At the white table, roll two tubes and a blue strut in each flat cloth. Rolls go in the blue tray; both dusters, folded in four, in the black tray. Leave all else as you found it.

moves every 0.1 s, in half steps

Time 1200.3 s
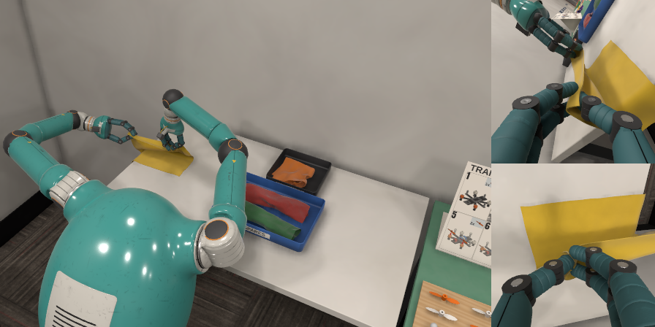C539 R448768599490597520411482542000t500493645i512504647m488503646e504725533 L410770615598512482482589458000t500507646i512498647m488500647e330741557

R512496524505500504500 L511494526488492505500
R510496524507500504500 L509494526488494505500
R512498524505500504500 L510498524489494503500
R510500522505500504500 L510500522493494502500
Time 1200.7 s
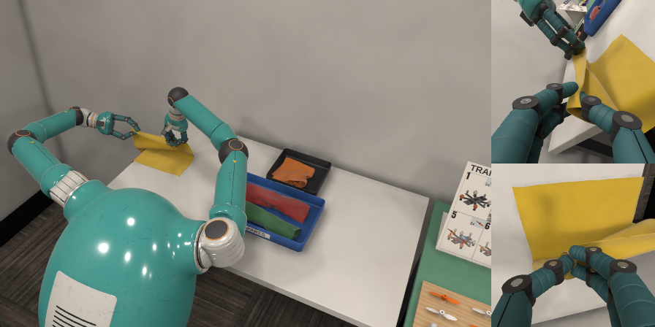C539 R451767604487596524412478541000t500493645i512504647m488503646e504725533 L412769621598514486481584450000t500507646i512498647m488500646e333742560

R509504519505500504500 L510502522496494501500
R510504517505500504500e509498498 L509502519496496501500
R510504517506500502500 L509504519
R510504517506500502500 L507504519498498499500
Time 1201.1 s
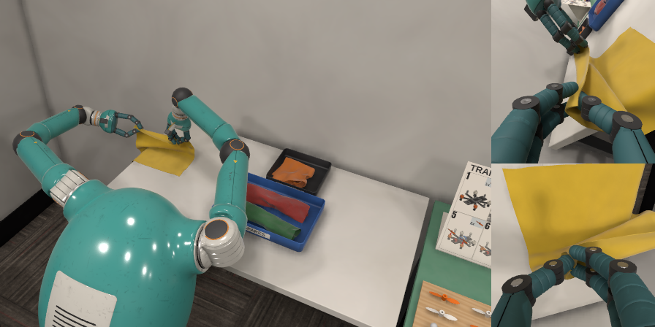C539 R452768608485595528412475540000t500493645i512504647m488503646e505725533 L414770625598514488482583448000t500507646i512498647m488500646e335744562

R508508517 L506508516498496501500
R508506515503500503500 L506506514
R506504510 L505504512498498499500
R505504505 L504504507
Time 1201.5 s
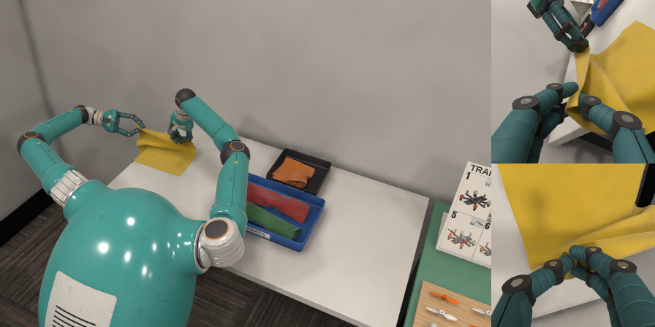C539 R454769610484594529412472540000t500492645i512504647m488503646e506727533 L416771628598514489483582446000t500507646i512498647m488500646e338747564

R501502502
hold
hold
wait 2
R497500495498500499500 L497502495504500499500
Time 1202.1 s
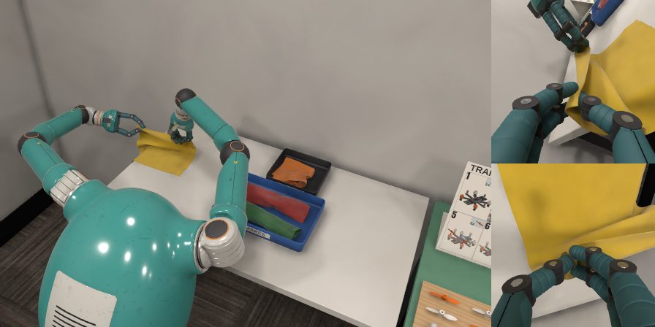C539 R454769611484594529412472540000t500492645i512504647m488503646e506727533 L416771628598514489483582446000t500507646i512498647m488500646e338747564

R494502490497500497500 L494504490508502500500
R493504488495500496500 L493506488509504498500
R494504486493500496500 L493506488511504497500
R492506483493500496500 L492510485513504498500
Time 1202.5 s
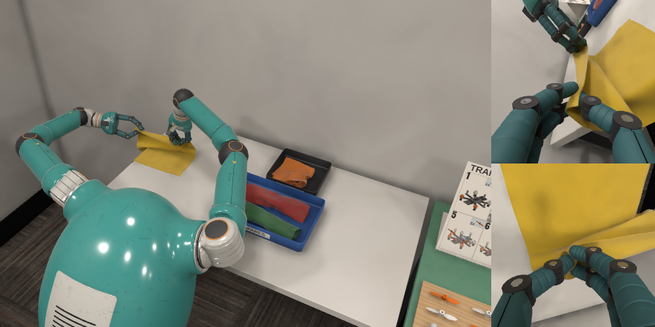C539 R453770609485595527412475540000t500493645i512504647m488503646e504727533 L415772626598513488483585451000t500507646i512498647m488500646e336747563

R490506483493500496500 L490508483515504498500
R492508483491500495500 L490510483515504498500
R492508483489500495500 L492512483516504496500
R491510481489500495500 L492514483516506496500
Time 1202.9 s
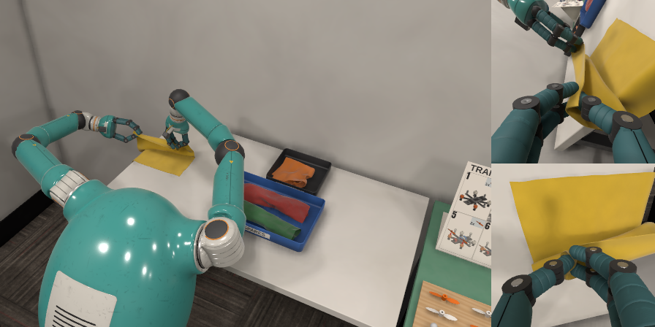C539 R451771604489597519411481542000t500493645i512504647m488503646e501727533 L413774622598513487483591463000t500507646i512498647m488500647e334747560

R491512481491500495500 L490514483516506496500
R493514481491500495500 L490514483518506497500
R492516483491500495500 L490516485518504497500
R492514483491500495500 L492516485516504496500
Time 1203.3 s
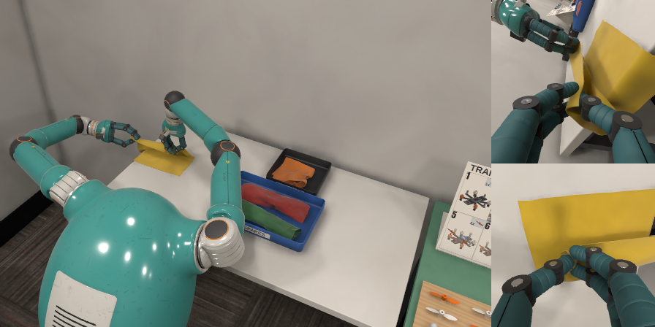C539 R449774601492599514411487543000t500493645i512504647m488503646e498728534 L411777619598512485484595474000t500507646i512498647m488500647e333748559

R494514484491500495500 L492516485516506496500
R494514486491500495500 L492516485516506496500
R494514486493500496500 L491516487514504496500
R495512488495500496500 L491516487512502495500
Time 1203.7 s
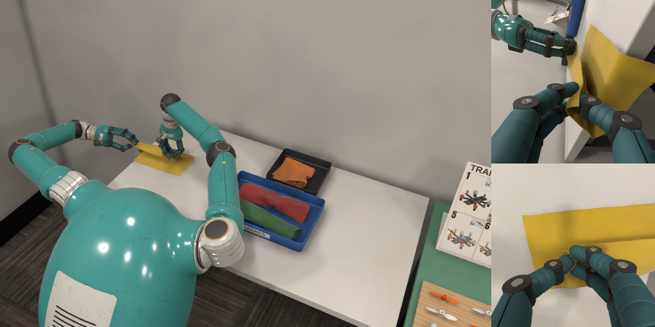C539 R448777597495600507410493544000t500493645i512504647m488503646e495729534 L409781615598510482487598486000t500507646i512499647m488500647e332750557

R495514488494500498500 L493514490512502495500
R496512491494500498500 L492512491511504497500
R498508493497500497500 L494510492509504498500
R499504496
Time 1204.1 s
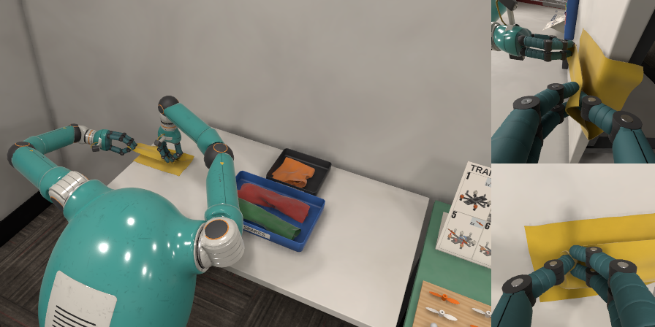C539 R447780595496600503410495544000t500493645i512504647m488503646e493730534 L408783613598509481490599494000t500507646i512499647m488500647e331752556

R501502498498500499500
hold
hold
hold
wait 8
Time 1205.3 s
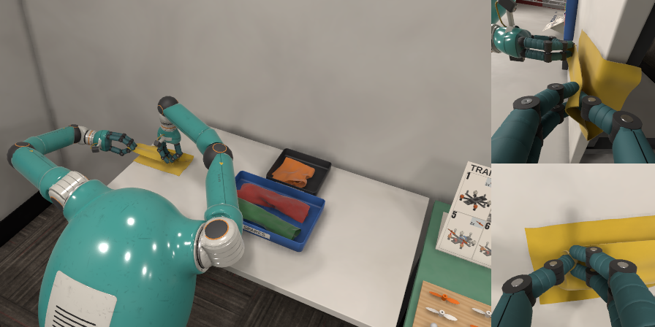C539 R446780595497600502410496544000t500493645i512504647m488503646e493730534 L408784612598509481490599495000t500507646i512499647m488500647e331752556

R501500498 L496502499502500501500
R499500496 L495504496502500499500
R499502496 L495504496502500499500
R499504496 L495506496502502499500
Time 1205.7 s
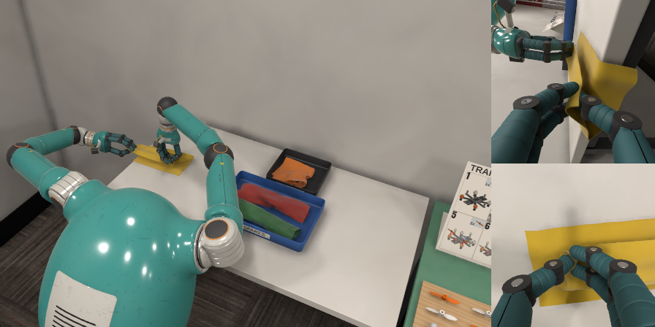C539 R446780594497600502410496544000t500493645i512504647m488503646e493730534 L408785611598509481491599496000t500507646i512499647m488500647e330752556

R499504496499500498500 L495506496502502499500
R499506496 L495508495502502499500
R500506494 L493508494503502497500
R500506494 L493508494505502497500
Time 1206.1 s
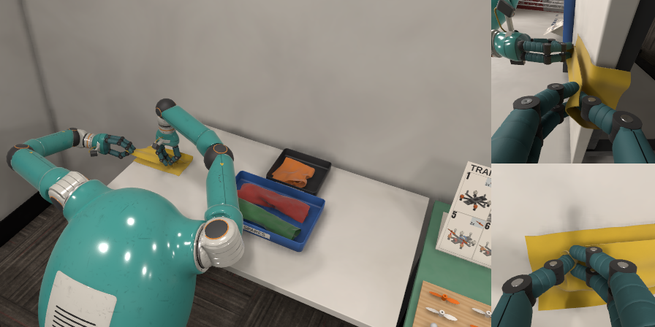C539 R445782593498600502410497544000t500493645i512504647m488503646e493731534 L407786610598507480492600499000t500507646i512499647m488500647e330753556

R499506496 L493508494
R501506496 L493508494
R501506496 L495506495502502501500
R501506496 L497506497
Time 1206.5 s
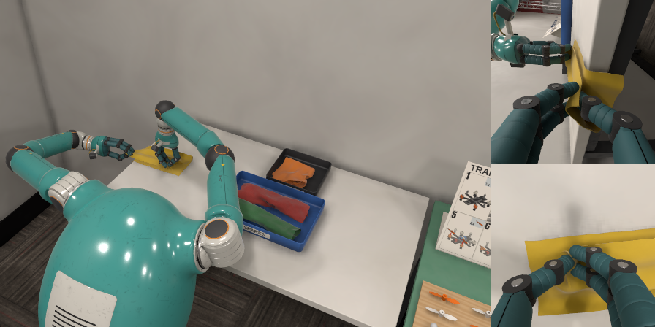C539 R445783591498600502410497544000t500493645i512504647m488504646e494732534 L406788608597507478493600501000t500507646i512499647m488500647e330754555

R501506496 L497506497502502501500
R501506498 L494506498
L496504499
L498502501500500500500
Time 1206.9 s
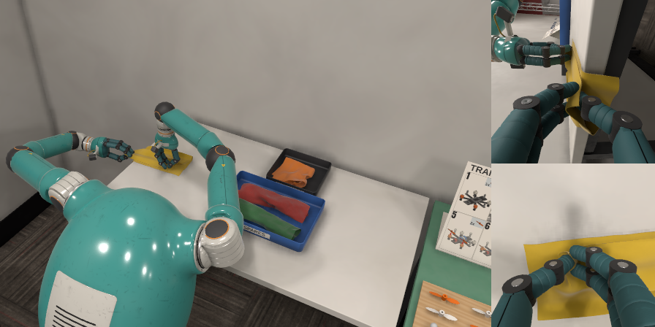C539 R444784591498600502410497544000t500493645i512504647m488504646e495733534 L406789608597507478493600502000t500507646i512499647m488500647e330755555

L498500501
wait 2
R502502501
R502504501
R500506500
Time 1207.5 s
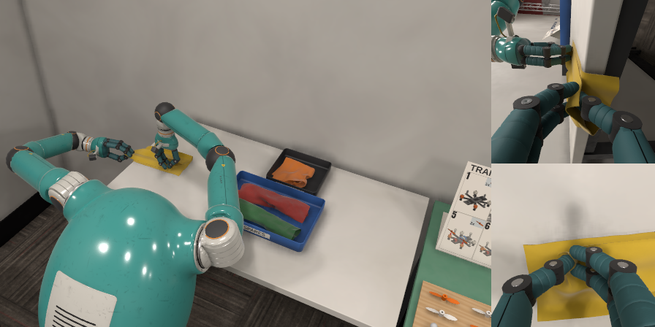C539 R444785591498600502410497544000t500493645i512504647m488504646e495733534 L406789608597507478493600502000t500507646i512499647m488500647e330755555

R500506500
hold
R500504500
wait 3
R502502499t500522487i500481490m500484491
R504502499t500512494i500491495m500492496
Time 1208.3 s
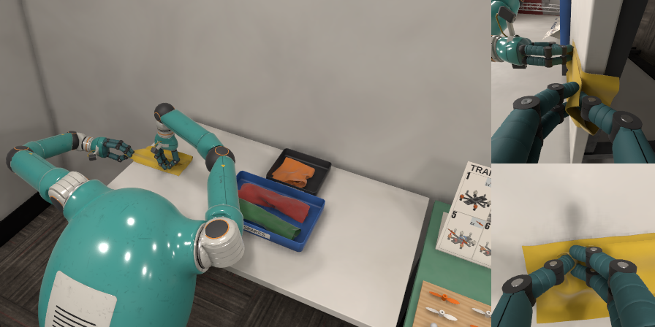C539 R444785591498600502410497544000t500493645i512504647m488503646e494733534 L406789608597507478493600502000t500507646i512499647m488500647e330755555

R506504500t500499499i500504499m500505500
R507504498t500494501i500508500m500508501
R507502498t500491501i500509500m500510500
R505502497t500491501i500508500m500509500
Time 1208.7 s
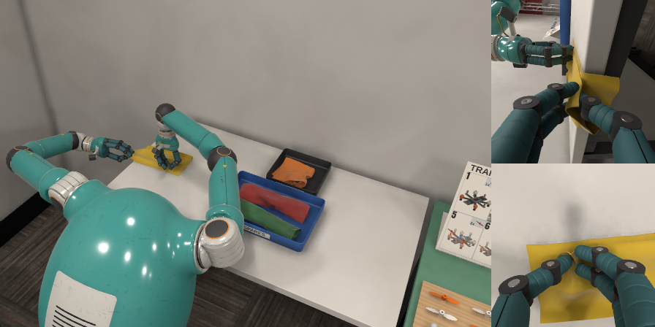C539 R445785590498600502410497544005t500488645i512511647m488510647e496734534 L406789608597507478493600502000t500507646i512499647m488500647e330755555

R504502499t500491500i500508500m500507500
R504502499t500493500i500507500m500504500
R505502497t500492500i500508500m500504500
R505502497
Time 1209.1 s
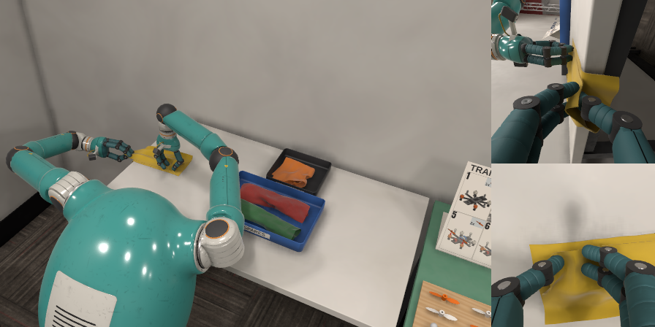C539 R446785590498600502410497544021t500480645i512519646m488517646e498734534 L405789608597507478493600502000t500507646i512499647m488500647e330755555

R504502499t500493500i500507500m500504500
R502502499t500494501i500506500
R503502497t500493501i500507500m500505500
R505502497m500505500
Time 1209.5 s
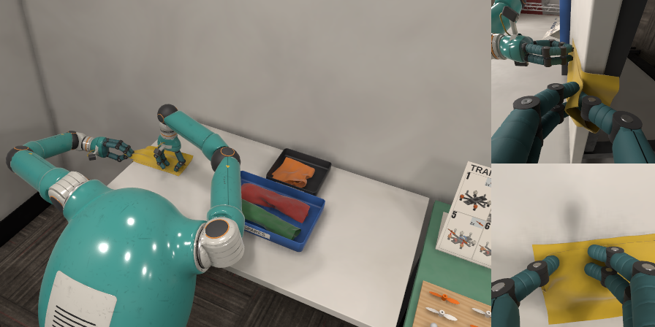C539 R447785590498600502410497544030t500476645i512524646m488520646e499734534 L405789608597507478493600502000t500507646i512499647m488500647e330755555

R504502499t500492501i500506501m500505501
R504502499m500503500
R504502499t500500501i500501500m500498500
Rt500506499i500496500m500495499
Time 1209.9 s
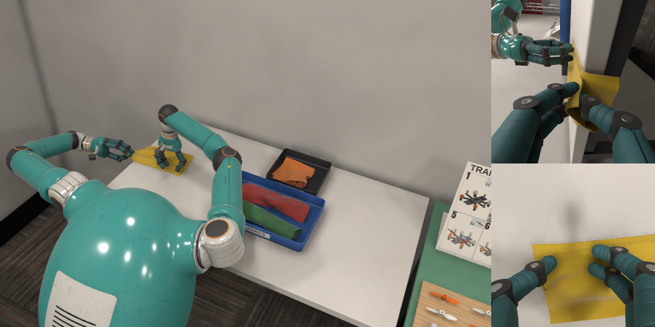C539 R448785589498600502410497544037t500473645i512529646m488524646e500734534 L405789608597507478493600502000t500507646i512499647m488500647e330755555

Rt500510498i500492499m500492498
Rt500510497i500491498m500492498
Rt500505499i500493499m500495499
Rm500498500
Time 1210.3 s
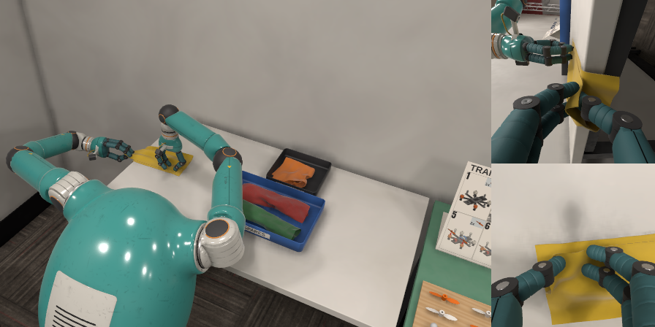C539 R448786589498600502410497544019t500483643i512522645m488516645e500734534 L405789608597507478493600502000t500507646i512499647m488500647e330755555

Rt500498502i500499501m500500501
Ri500500501
Rt500498501m500501501
hold
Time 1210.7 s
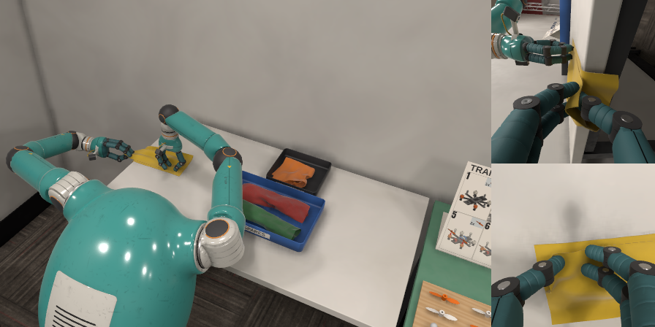C539 R448786589498600502410497544020t500482644i512521646m488516646e500734534 L405789608597507478493600502000t500507646i512499647m488500647e330755555

hold
Rt500499501
Rt500498501i500501501
L500502500
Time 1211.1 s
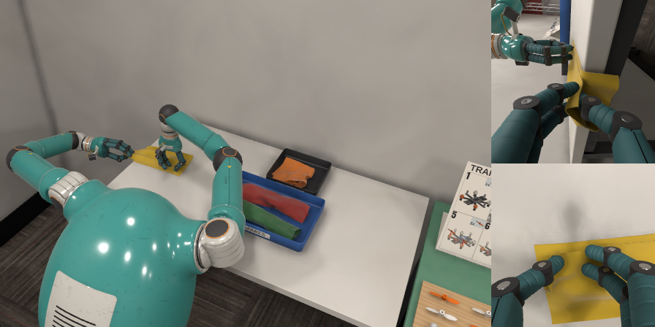C539 R448785589498600502410497544021t500481645i512521646m488517646e500734534 L405789608597507478493600502000t500507646i512499647m488500647e330755555

L500506500501500498500
L501510498499502496500
L501512498499502496500
L502512499499500496500
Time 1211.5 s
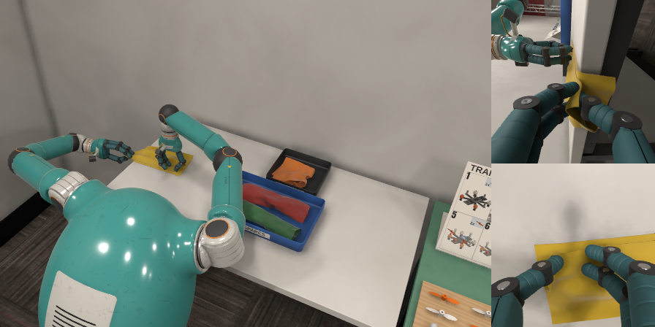C539 R448785589498600502410497544021t500481645i512521646m488517646e500734534 L406790608597505477495600501000t500507646i512499647m488500647e331757555

L502512499499500496500
L502512499499500496500
L502512499499500496500
L502510499499500496500
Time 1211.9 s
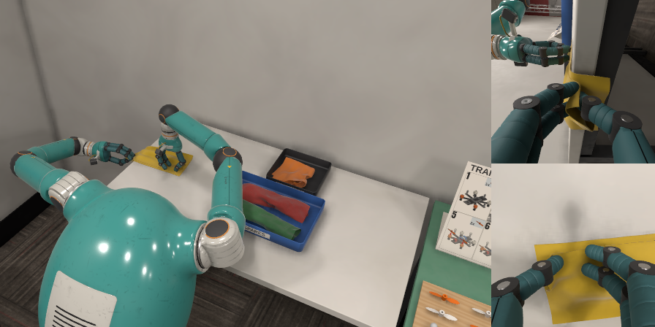C539 R448785589498600502410497544022t500480645i512522646m488517646e500734534 L406793607597501477499600501000t500507646i512499647m488500647e332760555

L502510499
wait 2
L500504500
hold
R500500500
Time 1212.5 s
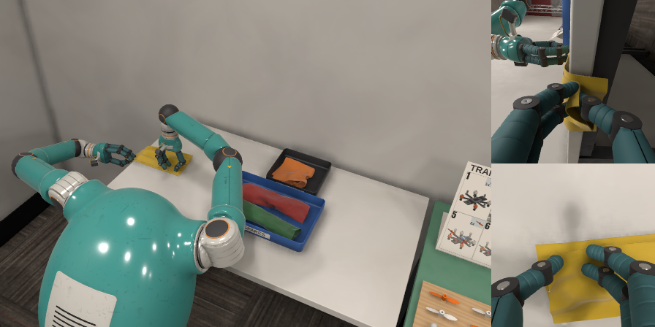C539 R448785589498600502410497544022t500480645i512523647m488517646e500734534 L407793607597500477500600500000t500507646i512499647m488500647e332762555

R502494501
R502486501498500499500
R504478499
R502472499t500496501m500506501
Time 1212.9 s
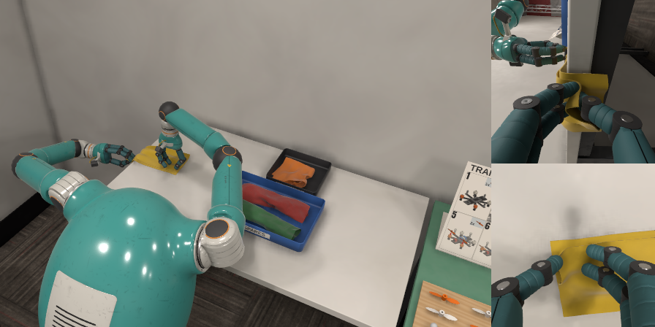C539 R449782589498600501410498544023t500480645i512523647m488517646e500733534 L407794607597500477500600500000t500507646i512499647m488500647e332762555

R505470497t500494501i500502500m500508501
R507470496t500495500
R510468494
R512468493
